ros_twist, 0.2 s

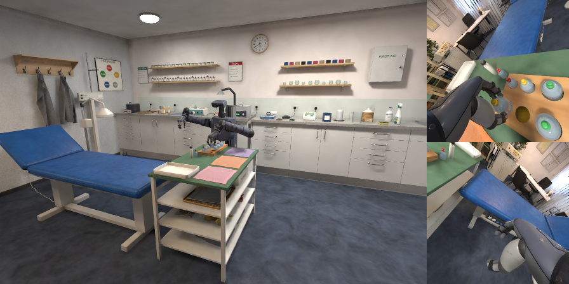R 436 -274 173, 0 0 -100, 97 26 0, 57, tips 15 11 124, 24 83 125, 6 83 125, -10 40 66, -21 39 60. L 538 372 103, 1 0 -100, -95 30 -1, 31, tips 15 -22 124, 25 -68 126, 7 -67 125, -10 -43 56, -22 -42 51. Base. Camera 1876 1905 625, -64 -73 -24, -75 67 -1

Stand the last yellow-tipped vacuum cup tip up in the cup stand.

right_twist: {linear: {x: 0.000, y: 0.000, z: 0.000}, angular: {x: 0.00, y: 0.00, z: 0.00}}
right_gripper: {position: 0.057}
right_thumb: {thumb_x: 0.000, thumb_y: 0.000, thumb_z: 0.000}
right_index: {index_x: 0.000, index_y: 0.000, index_z: 0.000}
right_middle: {middle_x: 0.000, middle_y: 0.000, middle_z: 0.000}
right_ring: {ring_x: 0.000, ring_y: 0.000, ring_z: 0.000}
right_little: {little_x: 0.000, little_y: 0.000, little_z: 0.000}
left_twist: {linear: {x: -0.103, y: -0.044, z: -0.035}, angular: {x: 0.00, y: 0.01, z: -0.32}}
left_gripper: {position: 0.016}
left_thumb: {thumb_x: 0.000, thumb_y: 0.000, thumb_z: 0.000}
left_index: {index_x: 0.000, index_y: 0.000, index_z: 0.000}
left_middle: {middle_x: 0.000, middle_y: 0.000, middle_z: 0.000}
left_ring: {ring_x: 0.000, ring_y: 0.000, ring_z: 0.000}
left_little: {little_x: 0.000, little_y: 0.000, little_z: 0.000}
cmd_vel: {linear: {x: 0.000, y: 0.000}, angular: {z: 0.00}}
